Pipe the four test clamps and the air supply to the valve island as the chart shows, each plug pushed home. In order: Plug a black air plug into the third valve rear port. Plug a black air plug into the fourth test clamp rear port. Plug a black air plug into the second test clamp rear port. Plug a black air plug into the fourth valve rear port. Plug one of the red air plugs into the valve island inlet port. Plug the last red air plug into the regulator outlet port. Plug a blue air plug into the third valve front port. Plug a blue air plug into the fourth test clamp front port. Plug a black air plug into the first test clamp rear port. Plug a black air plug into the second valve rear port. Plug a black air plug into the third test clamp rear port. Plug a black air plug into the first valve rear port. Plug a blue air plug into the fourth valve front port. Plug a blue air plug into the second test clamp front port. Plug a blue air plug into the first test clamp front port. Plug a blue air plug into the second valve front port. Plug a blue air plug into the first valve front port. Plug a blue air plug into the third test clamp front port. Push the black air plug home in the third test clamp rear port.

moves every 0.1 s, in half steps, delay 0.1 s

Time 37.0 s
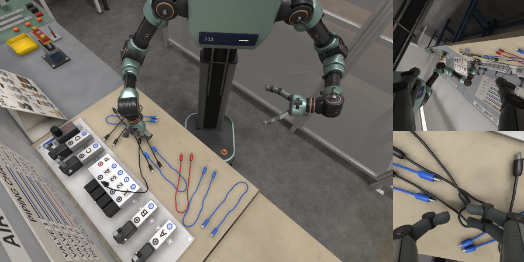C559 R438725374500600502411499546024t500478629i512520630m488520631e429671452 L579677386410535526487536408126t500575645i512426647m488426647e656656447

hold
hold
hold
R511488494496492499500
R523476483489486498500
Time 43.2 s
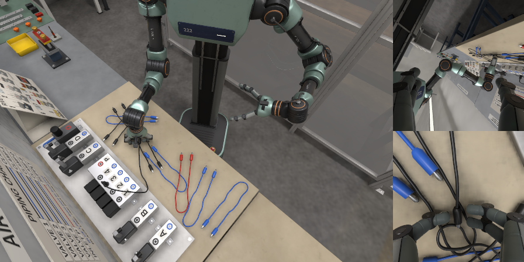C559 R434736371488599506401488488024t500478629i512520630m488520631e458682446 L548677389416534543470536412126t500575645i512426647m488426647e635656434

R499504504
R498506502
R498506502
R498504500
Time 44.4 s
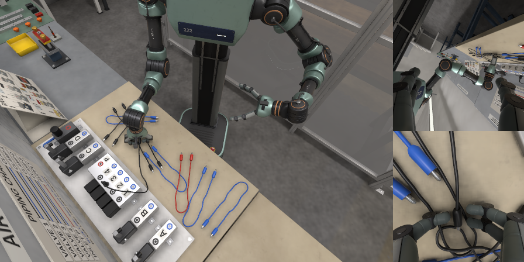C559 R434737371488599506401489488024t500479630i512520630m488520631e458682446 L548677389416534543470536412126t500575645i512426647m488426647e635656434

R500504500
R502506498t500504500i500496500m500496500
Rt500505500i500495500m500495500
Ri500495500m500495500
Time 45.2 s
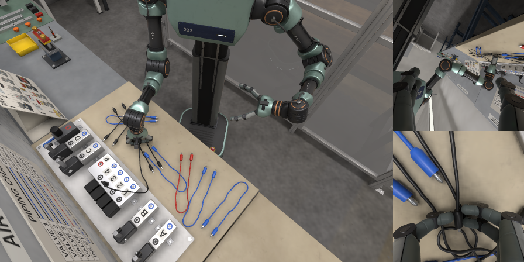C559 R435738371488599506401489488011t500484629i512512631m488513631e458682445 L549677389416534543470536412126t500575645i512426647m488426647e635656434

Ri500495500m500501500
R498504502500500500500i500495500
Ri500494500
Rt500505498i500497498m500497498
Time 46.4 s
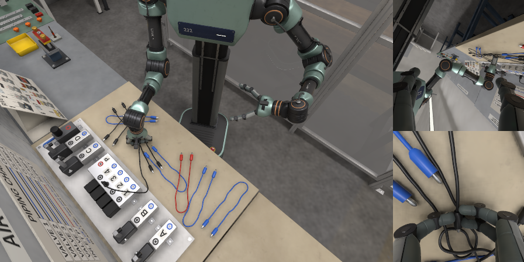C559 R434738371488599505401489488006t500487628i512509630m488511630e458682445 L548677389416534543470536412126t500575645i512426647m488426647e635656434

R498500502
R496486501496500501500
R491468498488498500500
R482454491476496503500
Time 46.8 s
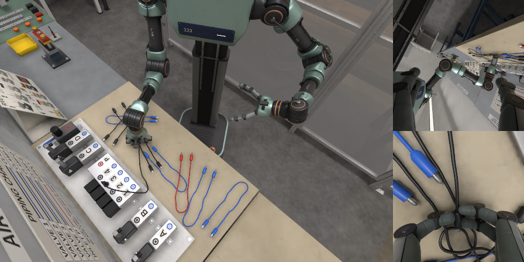C559 R434736370488599503401488488006t500487628i512508630m488511630e458682446 L548677389416534543470536412126t500575645i512426647m488426647e635656434

R472450483468494504500
R461446479458490506500t500518488i500485491m500484491
R456444474454486507500
R448442472449480510500
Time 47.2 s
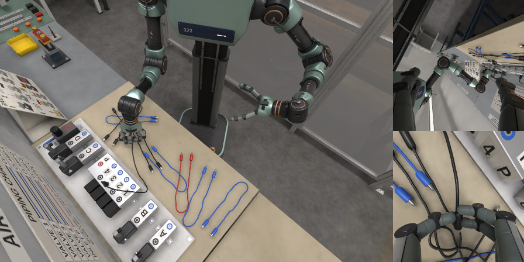C559 R428725366485596478403482486004t500487629i512506630m488511630e454684453 L549677389416534543470536412126t500575645i512426647m488426647e635656434

R439440471447474512500t500516490i500487492m500486492
R426444476448470514500t500514491i500488493m500487493
R418452477452468516500t500516489i500486491m500485492
R407464484456470513500t500518488i500485490m500484491
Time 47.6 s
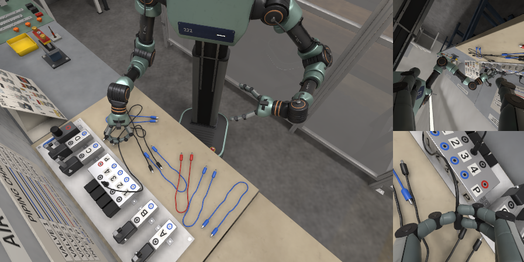C559 R414713359485580442408467477004t500487629i512506631m488511631e438683467 L548677389416534543470536412126t500575645i512426647m488426647e635656434

R400474489458476506500t500519487i500484490m500483490
R397484496461488498500
R394490500460500492500
R395496506458514484500i500484489
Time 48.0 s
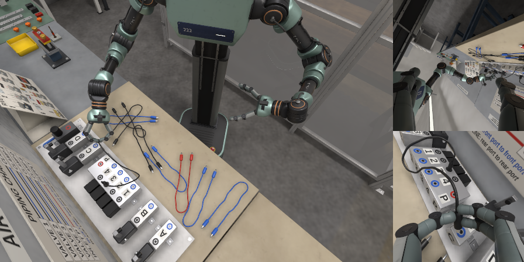C559 R394708355492560420413457477004t500488629i512506631m488511631e413671480 L548677389416535543470536412126t500575645i512426647m488426647e635656434

R402502511457524480500
R419506514461530479500
R436506515466532480500
R443506513466536480500
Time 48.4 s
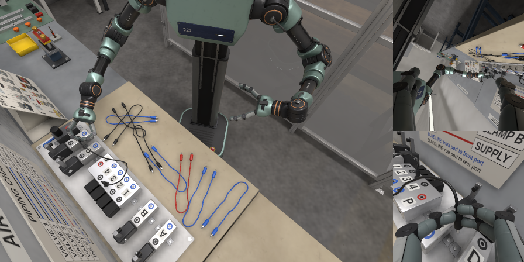C559 R375708357484537408405468503004t500488629i512506631m488511631e406665484 L548677389416535543470536412126t500575645i512426647m488426647e635656434

R445510513465540478500
R447510512465540478500
R454510513470538481500
R462510512475536485500
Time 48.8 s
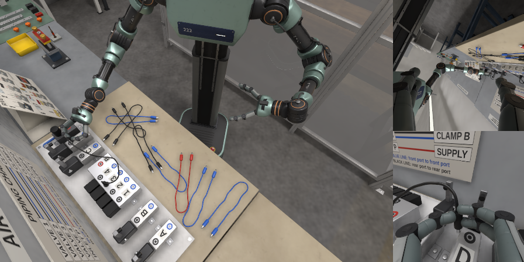C559 R363709359464519409407487534004t500488629i512506631m488511631e412670482 L548677389416535543470536412126t500575645i512426647m488426647e635656434

R467508510479532486500
R477504507484524489500
R489502504491514496500
hold
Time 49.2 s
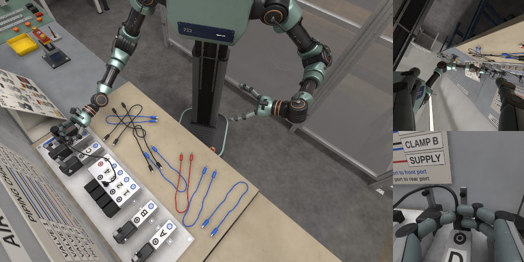C559 R357711361447511416415501553004t500488630i512506631m488511631e417674478 L548677389416535543470536412126t500575645i512426647m488426647e635656434

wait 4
R502498502
hold
hold
hold
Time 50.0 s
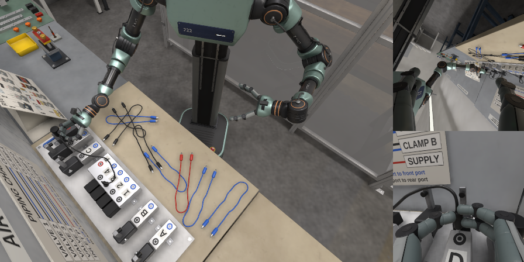C559 R357711361446510416416501554004t500488630i512506631m488511631e418674477 L548677389416535543470536412126t500575645i512426647m488426647e635656434

R500498502498500500500
R501502504495500505500
R500504502492500510500
R500504502490500510500
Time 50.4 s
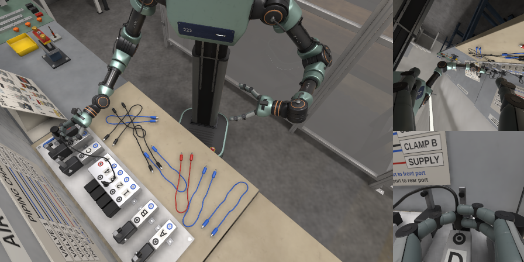C559 R357712361446507416416500554004t500488630i512506631m488511631e418675477 L548677389416535543470536412126t500575645i512426647m488426647e635656434

R500502502490500510500
R500502502490500510500
R500504502490500510500
R500504502490500510500
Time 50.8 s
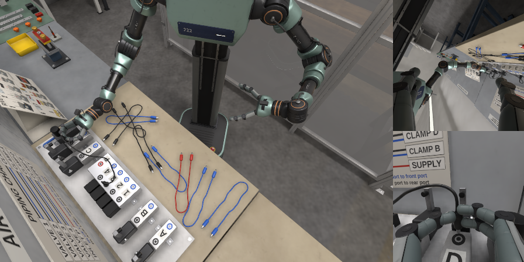C559 R357712361446497416416498554004t500488630i512506631m488511631e420676473 L548677389416535543470536412126t500575645i512426647m488426647e635656434

R500504502491500508500
R500506502
R500508502
R500510502
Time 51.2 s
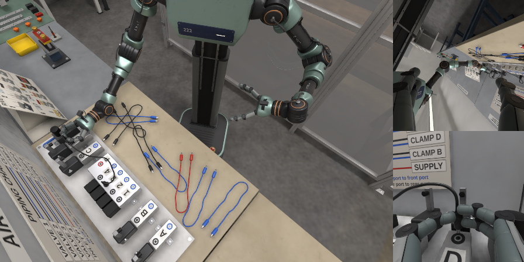C559 R357714361446490416416497554004t500488630i512506631m488511631e422677469 L548677389416535543470536412126t500575645i512426647m488426647e635656434

R500508502
R500508502
R500514502
R500518502
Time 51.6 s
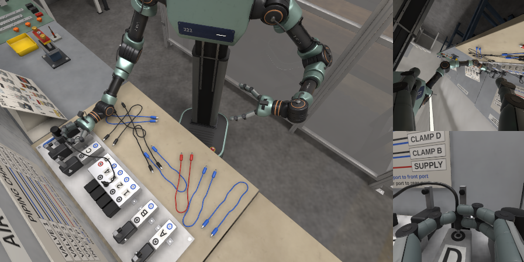C559 R357715361446489416416497554004t500488630i512506631m488511631e422677467 L548677389416534543470536412126t500575645i512426647m488426647e635656434

R498500502
R498500502502500498500
hold
R500500502
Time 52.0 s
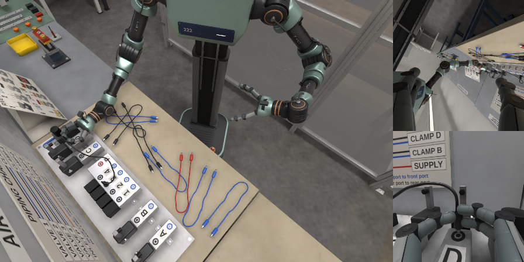C559 R357715361446490416416497554004t500488630i512506631m488511631e422677467 L548677389416534543470536412126t500575645i512426647m488426647e635656434

hold
hold
Ri500485490m500483490
R500498502t500516489i500487492m500485492
R500492502t500518487i500485490m500484490
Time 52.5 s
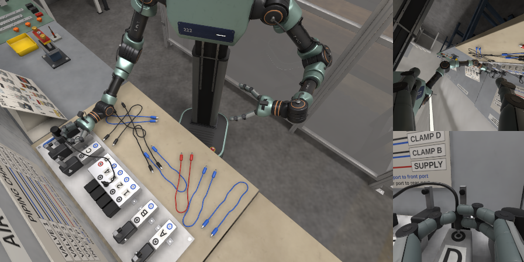C559 R357715361446490416416497554004t500488630i512506631m488511631e422677467 L548677389416534543470536412126t500575645i512426647m488426647e635656434

R500486502m500483490
R500482502t500515490i500488492m500486492
R501486504
R500490502
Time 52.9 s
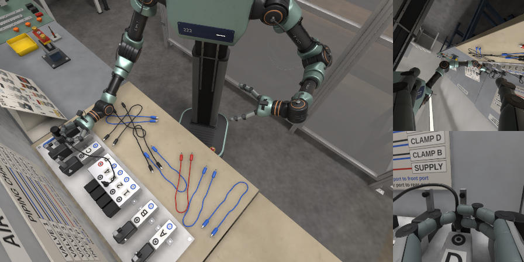C559 R357713361446490416416497554004t500487630i512506631m488511631e422677469 L548677389416535543470536412126t500575645i512426647m488426647e635656434

Rm500487493
hold
R500498502
R500498502502500500500
R498500502506500499500
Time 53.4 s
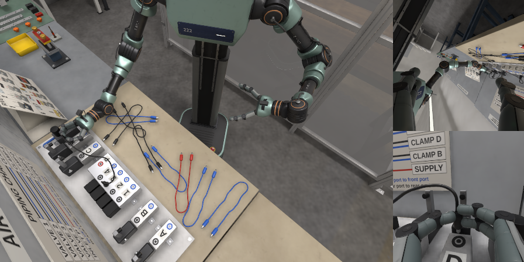C559 R357712361446490416416497554004t500487630i512506631m488511631e422677470 L548677389416535543470536412126t500575645i512426647m488426647e635656434

R498500502509500496500
R500502502511500496500
R500502500511500496500
R500502500511500496500
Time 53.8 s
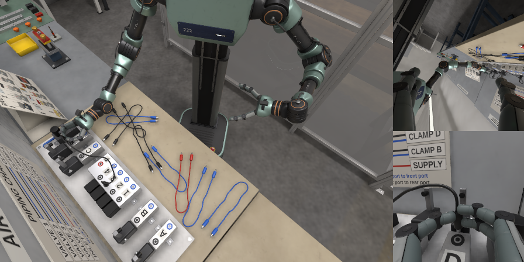C559 R356713361446496416416495554004t500487630i512506631m488511631e421676472 L548677389416535543470536412126t500575645i512426647m488426647e635656434

R500500500509500496500
R500500500510500498500
R500502500510500498500
R500504502
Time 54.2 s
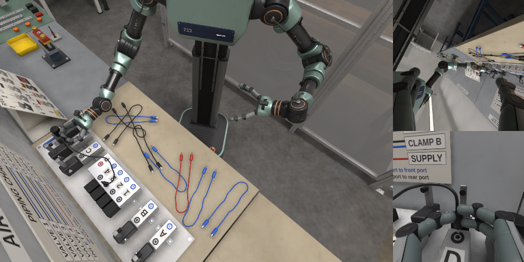C559 R356713361446504416416493554004t500487630i512506631m488511631e420676474 L548677389416535543470536412126t500575645i512426647m488426647e635656434

R500508502
R500510502
R500510502
R500512502t500516489i500487491m500485491
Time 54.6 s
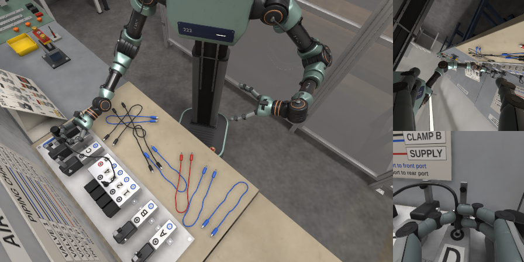C559 R356715360446506416416492553004t500487630i512506631m488511631e420676473 L548677389416535543470536412126t500575645i512426647m488426647e635656434

R500500500500500500500t500518487i500485490m500483490
R498498502t500520486i500484489m500482489
hold
hold
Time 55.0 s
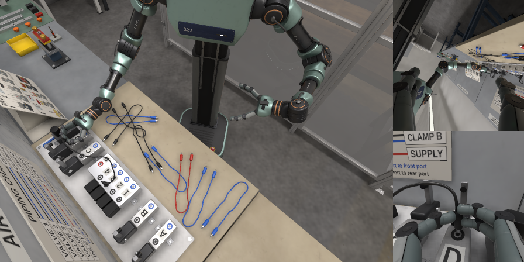C559 R356715360446506416416492553004t500488630i512506631m488511631e420676473 L548677389416534543470536412126t500575645i512426647m488426647e635656434

hold
hold
R500494502502500498500t500519486
R500488502t500517488i500486491m500484491
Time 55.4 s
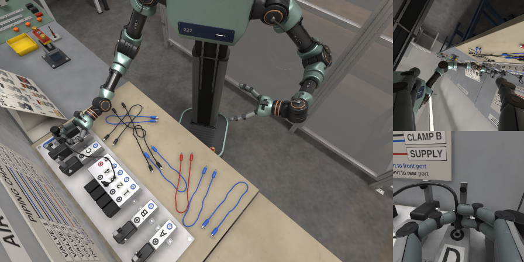C559 R356715361446506416416492553003t500488630i512506631m488511631e420676473 L548677389416534543470536412126t500575645i512426647m488426647e635656434

R500484502500500500500
R502486502
R502488502
hold
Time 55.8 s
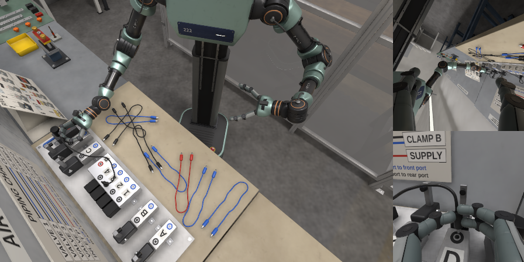C559 R356713361446507416416493553004t500488630i512506631m488511631e419675475 L548677389416535543470536412126t500575645i512426647m488426647e635656434

hold
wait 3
R498496502
hold
hold
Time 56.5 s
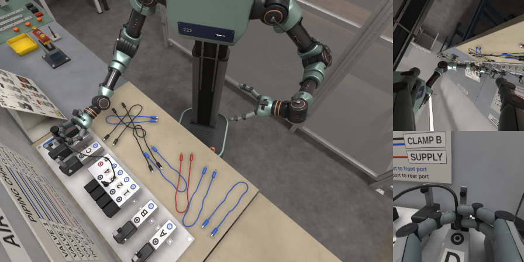C559 R356712361446507416416492553004t500488630i512506631m488511631e419675475 L548677389416535543470536412126t500575645i512426647m488426647e635656434

hold
R500500502498500498500
R502502502495500497500
R503504504495502493500
R503504504495502493500
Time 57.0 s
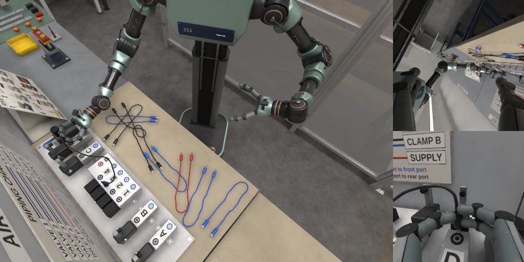C559 R356712361446506416416494553004t500488630i512506631m488511631e419675475 L548677389416535543470536412126t500575645i512426647m488426647e635656434

R501506504495500495500
R501508504
R500508502
R500508502
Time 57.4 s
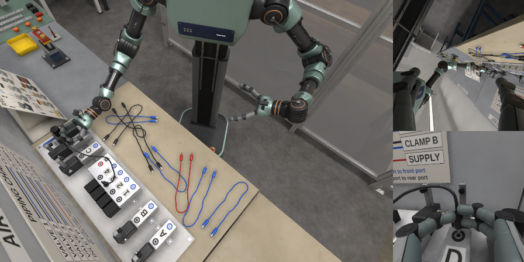C559 R356714361446506416416499554004t500488630i512506631m488511631e419676474 L548677389416535543470536412126t500575645i512426647m488426647e635656434

R500508502
R500510502
R500512502t500518487i500485490m500483490
R500512502t500520485i500484489m500482489
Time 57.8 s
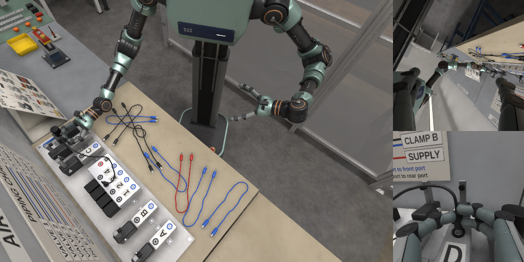C559 R357716361446506416416499554003t500488630i512506631m488511631e420676473 L548677389416535543470536412126t500575645i512426647m488426647e635656434

R500514502
R501514504
R498500500
hold
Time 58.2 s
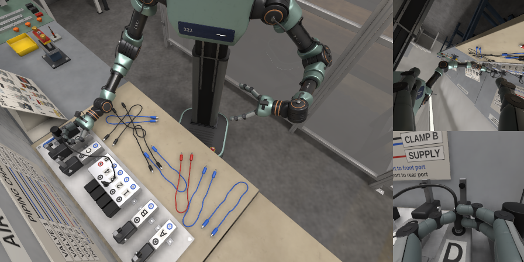C559 R357717361446505416416499554003t500488630i512505631m488511631e421676472 L549677389416534543470536412126t500575645i512426647m488426647e635656434

hold
hold
hold
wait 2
R498496502
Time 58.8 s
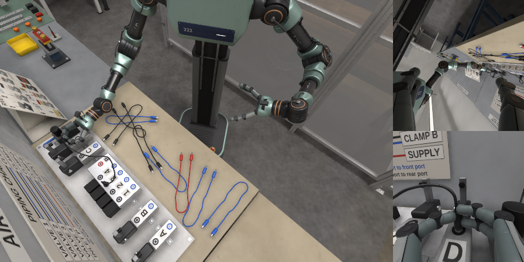C559 R357717361446506416416499554003t500488630i512505631m488511631e420676473 L548677389416534543470536412126t500575645i512426647m488426647e635656434

Rt500514490i500491493m500488492
Rt500501498i500504498m500500497
Rt500493499i500513499m500508499
Rt500491500i500514500m500510500
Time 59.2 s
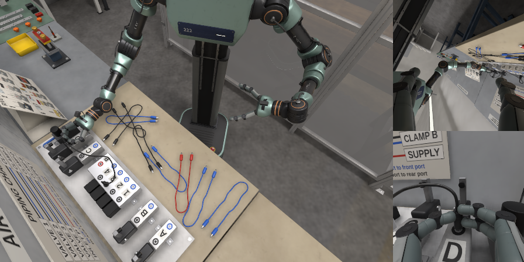C559 R357717361446506416416499554006t500487630i512508630m488512630e420676473 L548677389416535543470536412126t500575645i512426647m488426647e635656434

Rt500490501i500512501m500509501
Rt500495500i500506500m500504500
Rt500499500i500501500m500501500
hold
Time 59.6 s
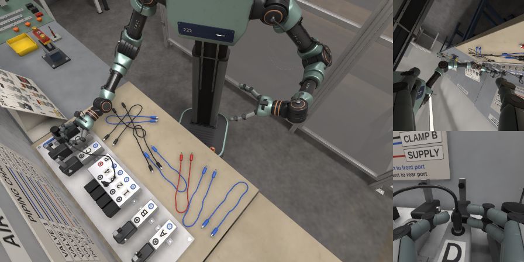C559 R356717361446506416416499554025t500478629i512520630m488520631e420676473 L548677389416535543470536412126t500575645i512426647m488426647e635656434

hold
Rt500501500
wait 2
R500500500506502501500t500502500i500499500m500499500
R502502498513500502500t500505498i500496499m500496499
Rt500502499i500498499m500498499
